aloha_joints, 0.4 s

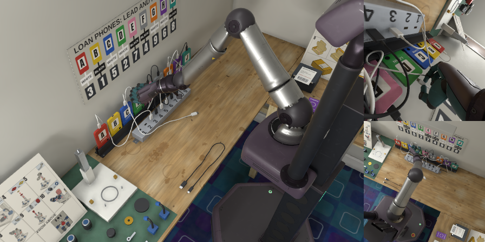R joints 3 53 20 98 133 37 93, 685 219 172, 97 13 -18, -18 93 -32, 2, tips 17 34 107, 18 57 108, 7 45 63, -10 43 56, -22 42 51. Torso joints 685. Base. Camera -175 811 1168, 45 -47 -76, -72 -69 0
[0.058, 0.928, 0.341, 1.703, 2.314, 0.651, 1.616, 0.02, 0.017, 0.034, 0.107, 0.018, 0.057, 0.108, 0.007, 0.045, 0.063, -0.010, 0.043, 0.056, -0.022, 0.042, 0.051, 0.685, 0.000, 0.000, 0.000]

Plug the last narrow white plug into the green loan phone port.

[0.059, 0.927, 0.340, 1.706, 2.313, 0.648, 1.618, 0.00, 0.020, 0.054, 0.095, 0.022, 0.039, 0.096, 0.007, 0.045, 0.063, -0.010, 0.043, 0.056, -0.022, 0.042, 0.051, 0.685, 0.000, 0.000, 0.000]
